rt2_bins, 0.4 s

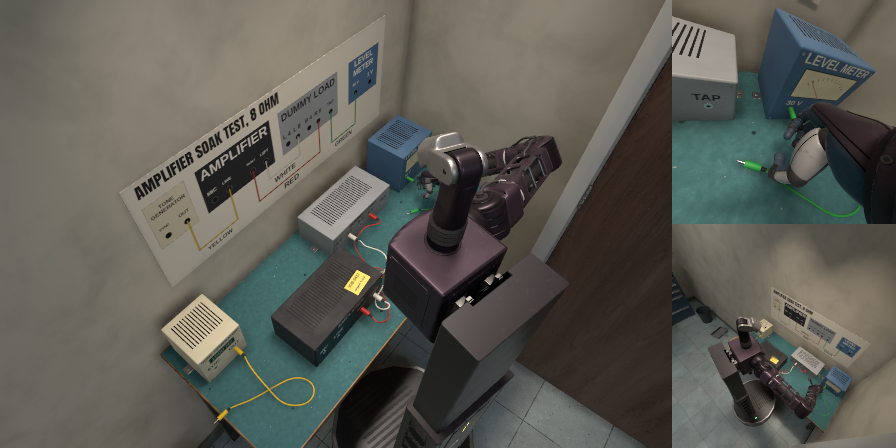R 434 -394 77, 6 26 -96, 91 -42 -6, 12, tips 14 22 90, 14 56 91, 5 37 62, -8 34 55, -18 33 50. Base. Camera -247 457 1234, 51 -37 -78, -60 -80 -2

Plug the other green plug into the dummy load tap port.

0 121 134 111 125 119 154 218 128 128 128 128 128 128 128 128 128 128 128 128 128 128 128 128 128 128
